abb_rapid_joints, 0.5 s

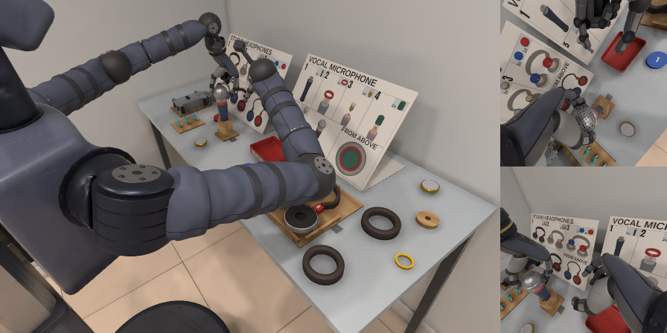R joints 67 25 -57 91 -130 61 -102, 659 3 208, 8 66 -74, 99 -12 0, 29, tips 15 16 124, 15 78 126, 6 44 74, -10 40 66, -22 39 60. L joints 90 15 -75 46 77 -91 -12, 671 153 180, -30 36 -88, -68 56 46, 44, tips 15 -16 124, 24 -74 125, 7 -75 125, -9 -41 57, -21 -41 52. Torso joints 643. Base. Camera -62 -545 637, 60 50 -62, 58 -81 -9
T_ROB_R: MoveAbsJ [67.3,25.5,-56.9,90.5,-130.2,61.1,-102.4], vmax, fine, tool0;
T_ROB_R: g_MoveTo 29.2;
T_ROB_R: Set_thumb [15.4,16.4,124.0];
T_ROB_R: Set_index [15.4,77.6,125.7];
T_ROB_R: Set_middle [6.4,43.6,74.2];
T_ROB_R: Set_ring [-10.0,40.0,65.9];
T_ROB_R: Set_little [-21.5,38.9,59.7];
T_ROB_L: MoveAbsJ [89.8,14.6,-74.5,45.6,76.8,-90.8,-12.2], vmax, fine, tool0;
T_ROB_L: g_MoveTo 44.0;
T_ROB_L: Set_thumb [15.2,-15.9,124.4];
T_ROB_L: Set_index [23.8,-74.4,125.5];
T_ROB_L: Set_middle [6.7,-75.4,125.5];
T_ROB_L: Set_ring [-9.5,-40.6,56.9];
T_ROB_L: Set_little [-21.4,-40.7,51.8];
Set_torso [642.9];
Set_base [0.0,0.0,0.0];

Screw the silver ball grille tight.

T_ROB_R: MoveAbsJ [67.3,25.4,-56.8,90.4,-130.2,61.1,-102.4], vmax, fine, tool0;
T_ROB_R: g_MoveTo 29.4;
T_ROB_R: Set_thumb [15.8,15.8,124.0];
T_ROB_R: Set_middle [5.7,43.9,74.0];
T_ROB_R: Set_ring [-10.1,39.9,65.8];
T_ROB_R: Set_little [-21.7,38.9,59.5];
T_ROB_L: MoveAbsJ [88.6,14.3,-71.3,45.7,81.4,-93.3,-55.1], vmax, fine, tool0;
T_ROB_L: g_MoveTo 29.1;
T_ROB_L: Set_thumb [15.8,-38.8,120.0];
T_ROB_L: Set_index [22.5,-63.1,123.5];
T_ROB_L: Set_middle [6.4,-63.7,122.5];
T_ROB_L: Set_ring [-10.3,-42.3,55.8];
T_ROB_L: Set_little [-21.2,-41.1,51.5];
